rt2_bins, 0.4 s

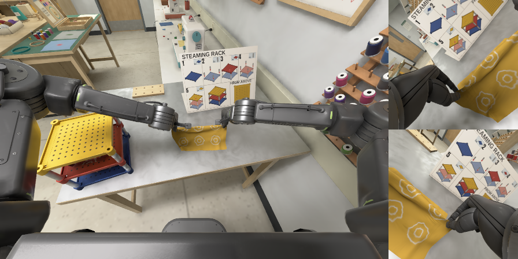R 523 -134 87, 0 0 -100, 100 10 0, 0, tips 13 34 105, 14 44 106, 5 38 53, -8 36 47, -18 35 43. L 502 83 87, 0 0 -100, -100 1 0, 0, tips 13 -32 103, 14 -44 104, 6 -38 53, -9 -36 47, -18 -35 43. Base. Head 0 52. Camera 129 0 561, 61 0 -79, 0 -100 0

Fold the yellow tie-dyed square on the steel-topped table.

0 129 124 149 128 128 122 254 128 128 128 128 128 128 128 128 128 128 128 128 128 128 128 133 129 149 128 128 131 255 128 128 128 128 128 128 128 128 128 128 128 128 128 128 128 128 128 128 128 128
